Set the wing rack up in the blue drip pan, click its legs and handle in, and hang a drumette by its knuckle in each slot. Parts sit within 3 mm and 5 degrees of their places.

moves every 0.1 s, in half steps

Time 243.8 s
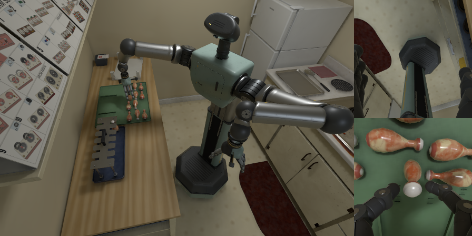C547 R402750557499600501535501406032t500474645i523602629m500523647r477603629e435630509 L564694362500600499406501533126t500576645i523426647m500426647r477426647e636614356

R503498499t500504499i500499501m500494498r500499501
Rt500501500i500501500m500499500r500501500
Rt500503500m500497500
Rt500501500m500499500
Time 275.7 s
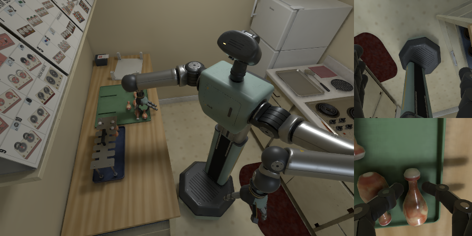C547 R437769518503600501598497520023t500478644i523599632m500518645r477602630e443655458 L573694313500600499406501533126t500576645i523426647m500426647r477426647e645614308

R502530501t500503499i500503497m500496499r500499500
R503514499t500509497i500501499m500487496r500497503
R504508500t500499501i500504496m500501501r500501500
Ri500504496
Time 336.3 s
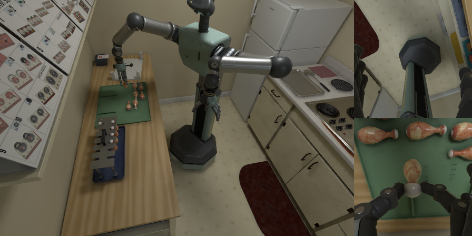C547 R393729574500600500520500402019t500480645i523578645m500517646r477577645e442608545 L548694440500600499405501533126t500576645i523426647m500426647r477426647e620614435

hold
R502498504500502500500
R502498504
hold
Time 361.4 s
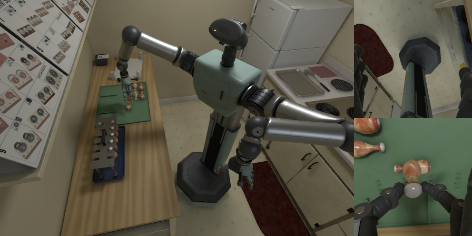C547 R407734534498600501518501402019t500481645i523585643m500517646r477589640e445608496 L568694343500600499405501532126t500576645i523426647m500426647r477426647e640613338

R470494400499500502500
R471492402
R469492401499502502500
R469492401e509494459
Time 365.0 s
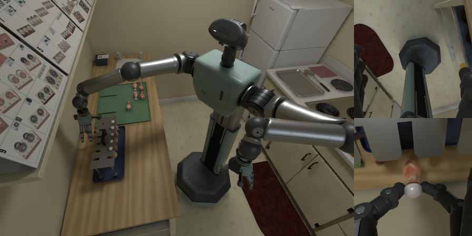C547 R363731438486599499518501402019t500481645i523584643m500517646r477589640e446636457 L568694343500600499405501533126t500576645i523426647m500426647r477426647e640613338

hold
hold
hold
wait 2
R502496504
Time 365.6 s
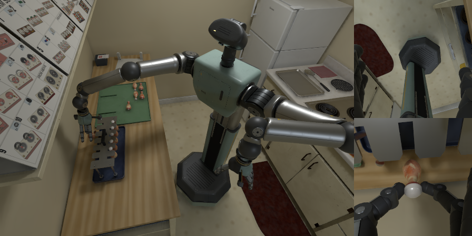C547 R363731438486599498518501402019t500481645i523584643m500517646r477589640e446636457 L568694343500600499405501532126t500576645i523426647m500426647r477426647e640613338

hold
hold
hold
R506498517
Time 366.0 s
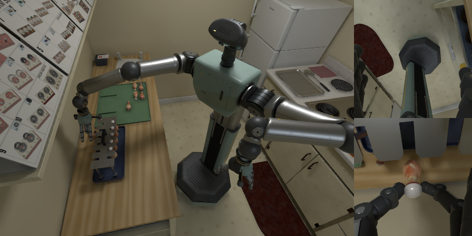C547 R363731438486599498518501402019t500481645i523584643m500517646r477589640e446636457 L568694343500600499405501532126t500576645i523426647m500426647r477426647e640613338

R509498533
R511498545
R510498554
R509498549
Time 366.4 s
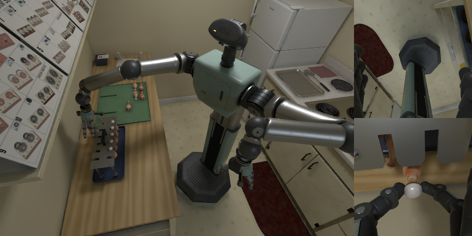C547 R365731447486599498518501402019t500481645i523584643m500517646r477589640e447632457 L568694343500600499405501532126t500576645i523426647m500426647r477426647e640613338

R508498539
R506500522
hold
R503498502
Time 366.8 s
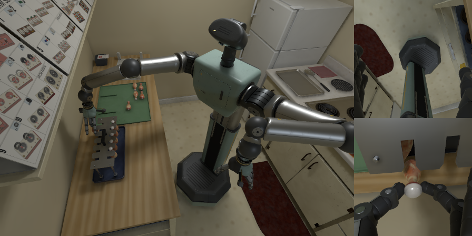C547 R365731452486599498518501402019t500481645i523584643m500517646r477589640e447631457 L568694343500600499405501532126t500576645i523426647m500426647r477426647e640613338

hold
R503498502501500498500
R503498502500500493500
R507500504499502490500
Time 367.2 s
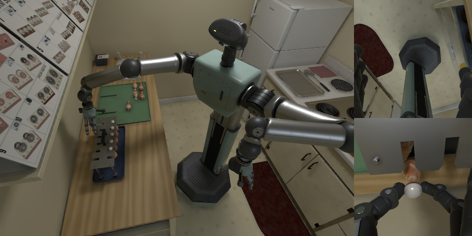C547 R366731452488599498518501402019t500481645i523584643m500517646r477589640e446632458 L568694343500600499405501532126t500576645i523426647m500426647r477426647e640613338

R516500509501504487500
R527502509501508482500
R533500510500512488500
R537498507500514496500
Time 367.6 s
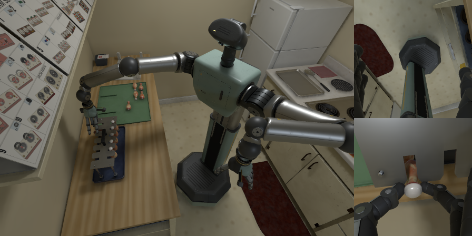C547 R370732454498600499512499401019t500481645i523584643m500517646r477589640e445632462 L568694343500600499405501532126t500576645i523426647m500426647r477426647e640613338

R534500506500512500500
R526502503500508500500
R514502503500504500500
R504500505
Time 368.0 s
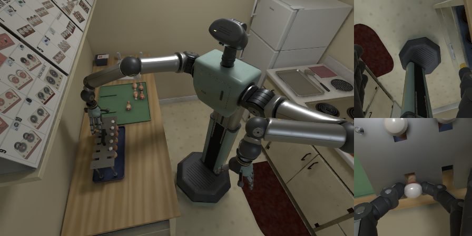C547 R375732454498600499506499400019t500481645i523584643m500517646r477589640e447629458 L568694343500600499405500532126t500576645i523426647m500426647r477426647e640613338

hold
hold
Rt500506498i500504498m500490497
Rt500502499i500501499m500497499
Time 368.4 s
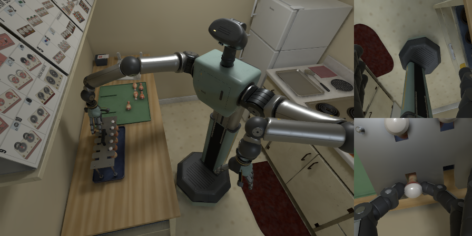C547 R375733455498600499506499400019t500481645i523585643m500517646r477589640e447629458 L568694343500600499405501532126t500576645i523426647m500426647r477426647e640613338

Rt500499500i500499500m500501500
Ri500499501
Rt500499500
Rt500499500m500500499
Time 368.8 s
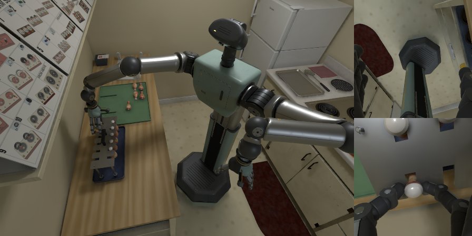C547 R375732455498600499506499400022t500480645i523585643m500519647r477589640e447629458 L568694343500600499405501532126t500576645i523426647m500426647r477426647e640613338

Rt500496500i500502499m500503500r500502498
Rt500493500i500508495m500507500r500506496
Rt500492500i500509494
Rt500495500i500512491m500504500r500512491
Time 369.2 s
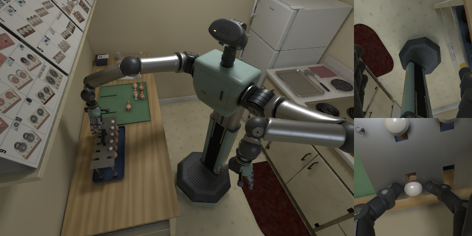C547 R375732455498600499506499400032t500475645i523590639m500524647r477591638e447629458 L568694343500600499405501532126t500576645i523426647m500426647r477426647e640613338

R502496501t500498500m500501500r500509493
R502484501i500504496r500507494
R504466505t500501500i500504496
R512446516500494500500r500504496
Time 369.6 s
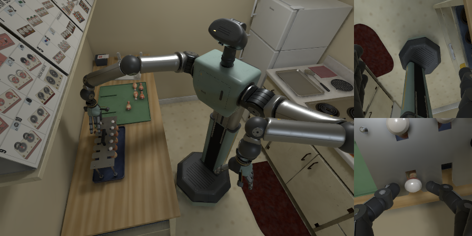C547 R375729455498600499505499400035t500473645i523596635m500525647r477599633e448626458 L568694343500600499405501532126t500576645i523426647m500426647r477426647e640613338

R519436532500488500500i500508493
R533448558500478500500r500504496e520466486
R547470582500468500500e516480484
R552480594498464499500i500504496e513484489
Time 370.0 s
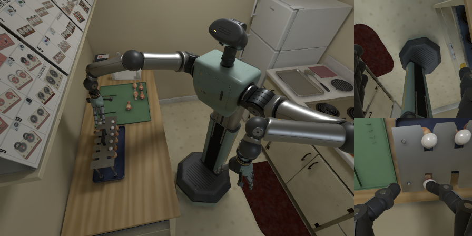C547 R382719466498600499521500402035t500473645i523600631m500525647r477598633e452618454 L568694343500600499405501532126t500576645i523426647m500426647r477426647e640614338

R552480594498464499500i500503497e507490495
R550482593501464498500i500503497
R550482593501464498500i500503498r500504496
R552480594500464500500
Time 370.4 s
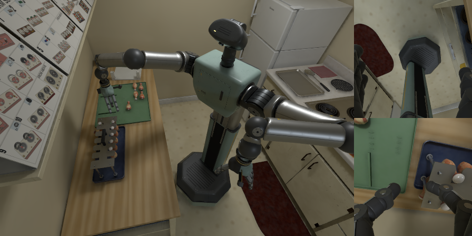C547 R393715487499600499547500412035t500473645i523601631m500525647r477598633e454616454 L568694343500600499405501532126t500576645i523426647m500426647r477426647e640614338

R550480593500464500500
R550480593500464500500
R550482593501464498500r500504496e488482532
R550482593501464498500e489476540
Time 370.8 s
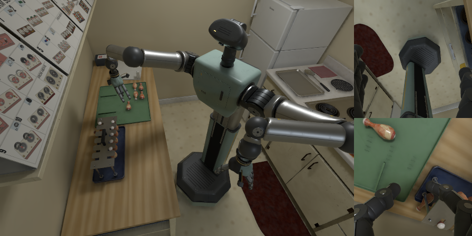C547 R404711507499600499569500428035t500473645i523602629m500525647r477598634e452614458 L568694343500600499405501533126t500576645i523426647m500426647r477426647e640613338

R551480592500464500500e486484540
R551482592500464500500e488480546
R550480593500464500500r500504496e486480552
R550482593500464500500e485492551
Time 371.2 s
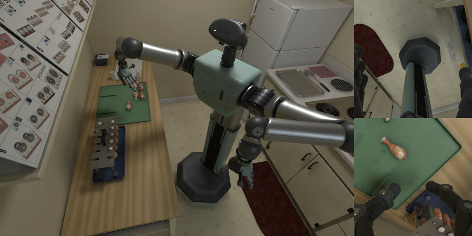C547 R415707527500600499586500449035t500473645i523602629m500525647r477597634e449609469 L568694343500600499405501532126t500576645i523426647m500426647r477426647e640613338

R548480592500464500500e489486556
R550480593500464500500e492480562
R549480591500464500500r500504497e490488561
R550482593502464501500e489496563
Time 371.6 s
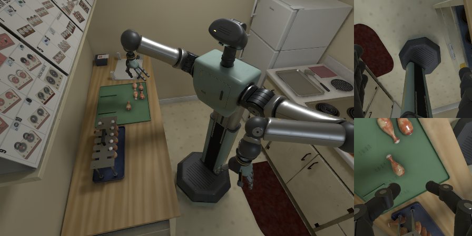C547 R426703547500600499597500474035t500473645i523602629m500525647r477597634e447606482 L568694343500600499405501533126t500576645i523426647m500426647r477426647e640613338

R549482591502464501500e500484569
R551482592500464500500r500504496e503484575
R551480592499464502500
R549480591501464503500r500504497e506492575
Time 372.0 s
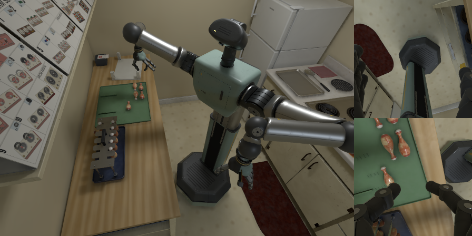C547 R437699567500600499600500501035t500473645i523602629m500525647r477599632e447604499 L568694343500600499405501532126t500576645i523426647m500426647r477426647e640614338

R545482583502468501500r500502498e514484572
R535488564500476500500r500504497e510492554
R524492542500484500500e503502534
R512494519r500501499
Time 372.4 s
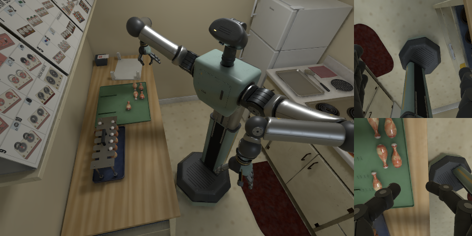C547 R444697582500600499598500519035t500473645i523603629m500525647r477603629e449603512 L568694343500600499405501532126t500576645i523426647m500426647r477426647e640613338

R504496505502498501500
Rr500501499
hold
hold
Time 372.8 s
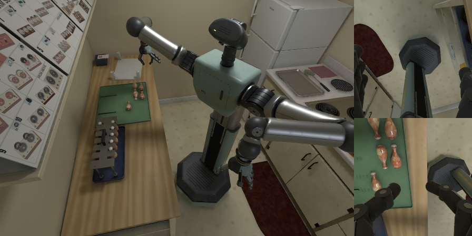C547 R444697582500600500598500520035t500473645i523603629m500525647r477601631e449603512 L568694343500600499405501532126t500576645i523426647m500426647r477426647e640613338

B499498507
B498496519
B496494534
B495492545
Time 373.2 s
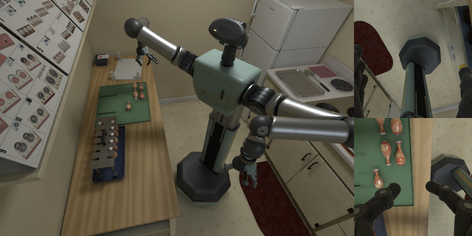C547 R438697577500600500597500525035t500473645i523603629m500525647r477601631e446603507 L574694344500600499404501527126t500576645i523426647m500426647r477426647e646613343

B493489556
B493487564
B492486570
B492486573
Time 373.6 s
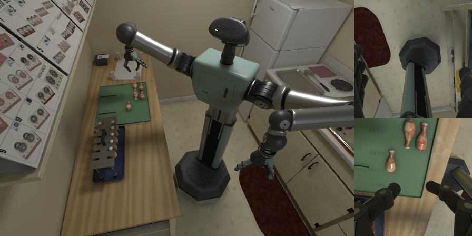C547 R418697555500600500590500543035t500473645i523603629m500525647r477601631e439603487 L596694352500600499400501509126t500576645i523426647m500426647r477426647e666613364

B492486574
B493486573
B493487568
B493488560
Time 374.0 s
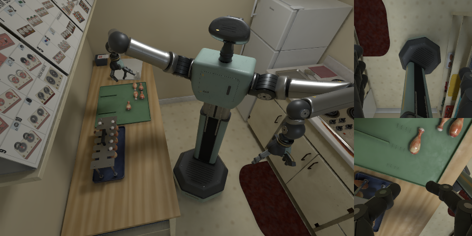C547 R401697525500600500579500562035t500473645i523603629m500525647r477601631e436603464 L618694365501600499401501487126t500576645i523426647m500426647r477426647e684613393

B494491549
B496493537
B497495525
B499498511
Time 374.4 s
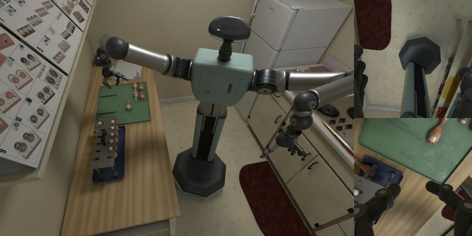C547 R394697508500600500571500570035t500473645i523603629m500525647r477601631e436603451 L628694375501600499403500476126t500576645i523426647m500426647r477426647e691613410

hold
hold
hold
hold
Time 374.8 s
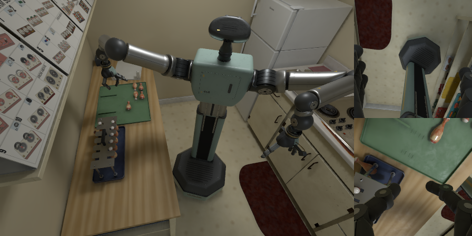C547 R394697507500600500571500571035t500473645i523603629m500525647r477601631e436603450 L629694375501600499403501475126t500576645i523426647m500426647r477426647e691613410

hold
hold
hold
hold
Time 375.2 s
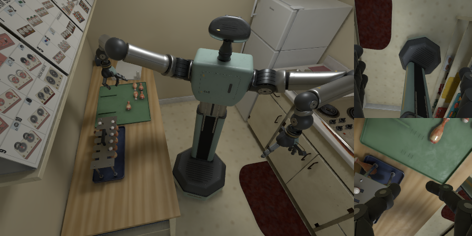C547 R394697507500600500571500571035t500473645i523603629m500525647r477601631e436603451 L628694375501600499403501475126t500576645i523426647m500426647r477426647e691613410

R502500501 L502502501
R503508502e501510498 L503508502e498508499
R502518504e501520498 L502518504e500520500
R501528503e501532498 L501530503e500532500
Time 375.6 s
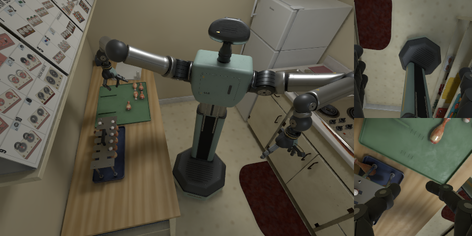C547 R394700507500600500571500571035t500473645i523603629m500525647r477601631e436605451 L629697375501600499403501475126t500576645i523426647m500426647r477426647e691615410

R501538503e501540498 L502538501e498538499
R502548501e498546499 L502548501e499544497
R502552501e498546499 L502552501e500546496
R503546502e498544499 L501548503e499544497
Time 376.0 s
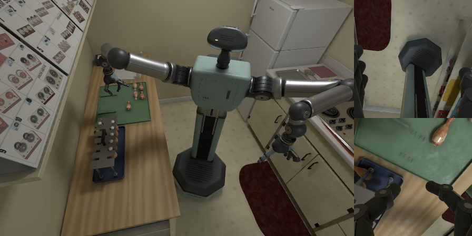C547 R394711507500600500571500571035t500473645i523603629m500525647r477601631e436614451 L628708375501600500403501475126t500576645i523426647m500426647r477426647e691625410

R503540502e501542498 L502542504e500542500
R502538501e501540498 L503538502e500540500
R501540503e500540500 L502540501e498540499
R501542503e500542500 L502542501e498540499
